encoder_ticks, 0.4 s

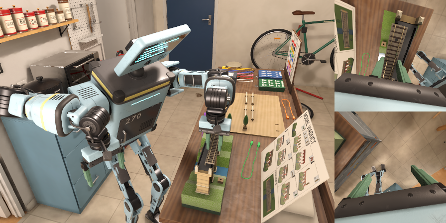R joints 8 122 26 116 119 -81 36, 411 -369 216, 0 0 -100, 0 -100 0, 110. L joints 128 6 -86 65 98 -100 -1, 568 10 206, 1 0 -100, -88 -48 0, 33. Torso joints 406. Base. Camera 1030 -618 788, -66 57 -48, 67 74 -5
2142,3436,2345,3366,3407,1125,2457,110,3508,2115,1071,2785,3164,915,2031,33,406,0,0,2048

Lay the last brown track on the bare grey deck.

2136,3436,2342,3367,3404,1131,2458,110,3506,2101,1059,2787,3173,924,2047,23,409,0,0,2048
